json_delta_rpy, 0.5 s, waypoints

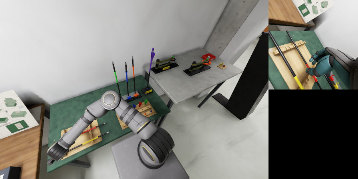R 334 403 126, 3 -10 -99, 98 22 0, 20, tips 13 23 105, 20 55 105, 5 55 105. Base. Camera 9 126 824, 59 -28 -76, -43 -90 0

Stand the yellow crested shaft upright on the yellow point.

{"arm": {"position": {"x": -12.2, "y": 45.1, "z": -91.5}, "rotation": {"roll": 6.3, "pitch": 1.5, "yaw": -11.6}, "thumb": {"thumb_x": 0.0, "thumb_y": -0.5, "thumb_z": 0.3}, "index": {"index_x": 0.0, "index_y": -0.1, "index_z": 0.0}, "middle": {"middle_x": 0.1, "middle_y": -0.5, "middle_z": -0.2}}}
